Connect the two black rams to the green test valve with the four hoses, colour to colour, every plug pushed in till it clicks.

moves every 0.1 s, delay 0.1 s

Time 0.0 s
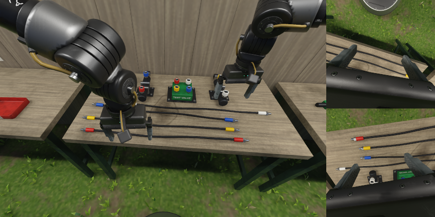C548 R564602351500600500400500497110e606519309 L472608309500600500400500497110e420503308

hold
B504500499
B515500495
B530500490
B545499485
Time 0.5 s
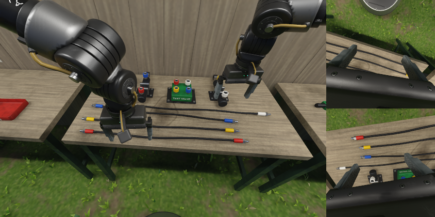C547 R564602352500600501400500497110e607519311 L472607309500600501400500497110e420503310

B555499482
B560499481
B561499482
B558499481
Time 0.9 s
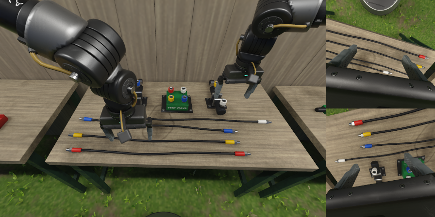C548 R564603351500600500400500497110e606519308 L472608308500600500400500497110e420503307

B551499484
B540499487
B525500492
hold
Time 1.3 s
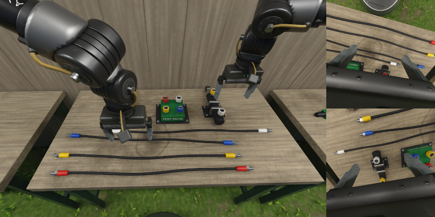C548 R564603350500600499400500497110e606519307 L472608308500600499400500497110e420503306

hold
hold
hold
hold
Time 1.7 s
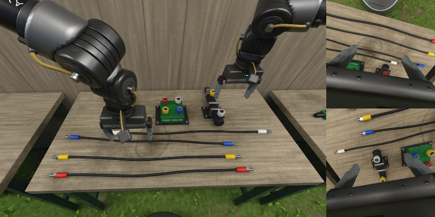C547 R564602351500600500400500497110e607519310 L472608309500600500400500497110e420503309

hold
hold
hold
R500499497501499500460 L499499498500499500460
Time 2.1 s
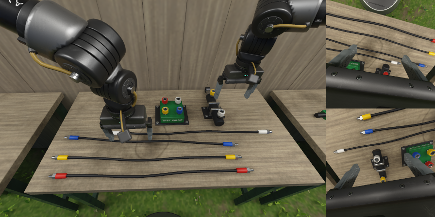C548 R564602351500600500400500497110e606519308 L472608309500600500400500497110e420503307

R503502499502496501460 L495503502501491501460
R508507500504493502460 L491507507502482503460
R514511499506488503460 L487510510503470505460
R518514497508484503460 L485512512505461506463
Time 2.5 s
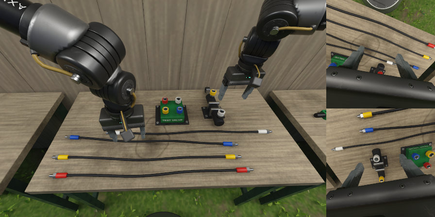C548 R567605350498600505401498488073e612521306 L469610311497600502403497476066e421504308

R520514496509482503467 L484514512506456506500e510506506
R520515496510482502500 L486515513507455505500e512507506
R520515497510483500500 L488514514508455504500
R521516498509483498500 L490515514509455504500
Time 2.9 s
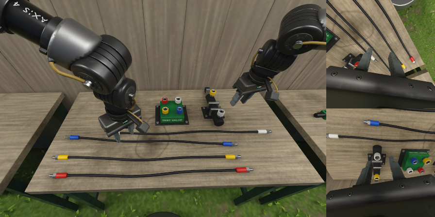C548 R575611349493598516407499464040e624526299 L463616316487599505435496424040e424508311

R521515499508483496500 L492515514510455504500
R522516499508482495500 L494515514510455503500
R522516499507482493500 L495514514510456502500e513513508
R523516499506481492500 L496515514511456501500e512514508
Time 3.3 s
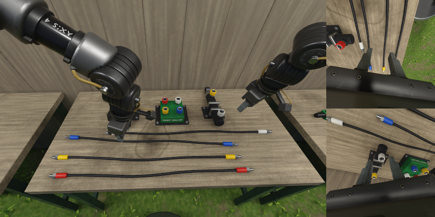C548 R583617349494597525418510444040e631531293 L461622322479597507490505401040e429513315

R523516500505481490500e512516492 L497515514512456501500e512515508
R524517500504482489500 L497516514512455501500e512517508
R524517501503482488500 L499516515512455501500
R524517501501483488500 L499515515512456501500
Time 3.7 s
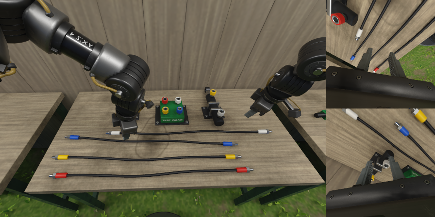C548 R593623349501595530437524426040e635537291 L460628327472596508548521415040e434520318

R524517502499483487500 L499516514513456501500
R523517502498484487500e501513503 L498515514514457501500
R523518502497485488500e500513504 L499516514514457501500
R524519501496486488500e499512505 L500516515514457501500
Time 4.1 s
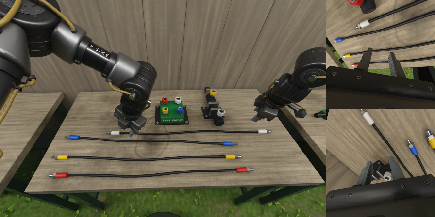C548 R602630349510595529460530414040e636541291 L459634333467594507586533461040e438528321

R524518502495487488500 L500516514515456501500
R524519502493487488500 L500516514516457500500
R523519503492488489500 L500516515516457500500
R523518503492489490500 L501516515516457500500e511518503
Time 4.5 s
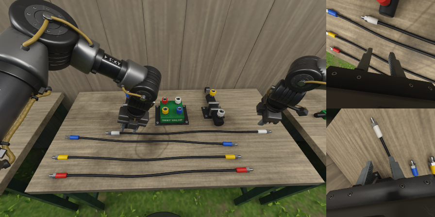C548 R612638350520595523481527406040e634544295 L459640339463593505591535522040e440537323

R523519503491490490500 L502517515516457500500e516513501
R523519503491491491500 L503516515516458500500
R523519503490493491500e489515514 L503516515516458500500
R523519503490494492500 L503517515516457499500
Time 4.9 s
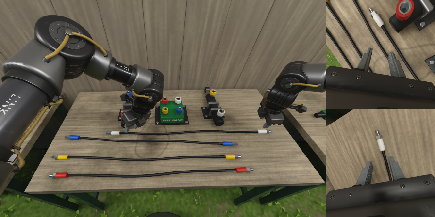C548 R621646352530594514496516401040e630548300 L460647345461592502561525575040e445544324

R522520503490495493500 L504518516517457499500
R521519504491497495500 L505517516516459499500
R518516503492499496500 L506514513514466499500
R514512502494500498500 L505511510511474499500
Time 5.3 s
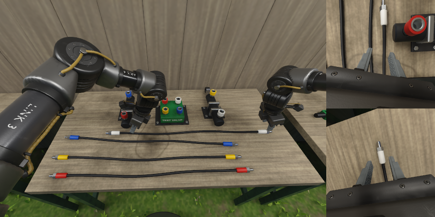C548 R629653353536593503501503400040e625554306 L462653351462592500512505599040e447554325

R507506501497500499500 L504506505506486499500
hold
hold
hold
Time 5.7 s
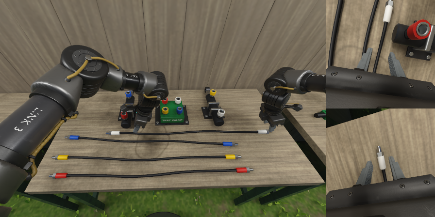C548 R631655353537593500501500400040e623555307 L463655352462593500500500600040e448557325

hold
R500513500e500512501
R501525501e498523502
R501532500500500499500
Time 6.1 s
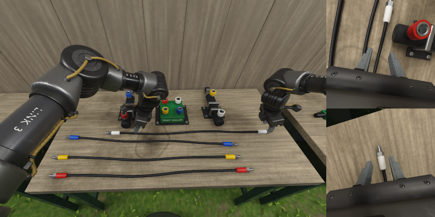C548 R631659353537593500501500400040e623559308 L464655352462593500500500600040e448557325

R501528502
R500522501e495519503
R500514500e500515498 L499500500
hold
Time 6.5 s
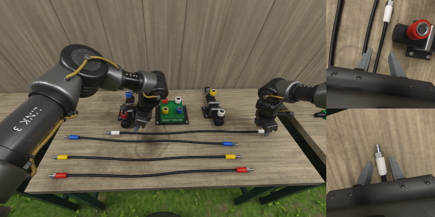C548 R631669354538592500501500400040e621567308 L463655352462593500500500600040e448557325

R500502500
hold
R500500500500500500460
hold
hold
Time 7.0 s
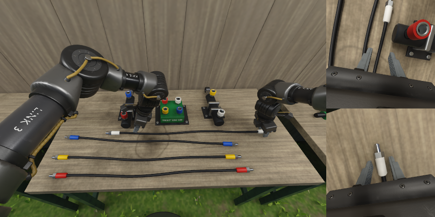C548 R632669354538592501501500400040e621568308 L463655352462593500500500600040e448557325

hold
hold
hold
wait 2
R511496500
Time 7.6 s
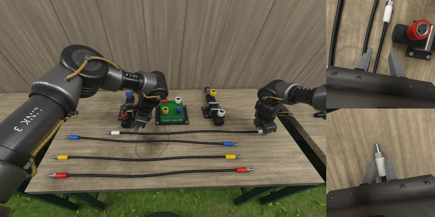C548 R632669354538593501501500400020e621568308 L463655352462593500500500600040e448557325

R523492499
R537490499
R543492498
R549494497e515504487
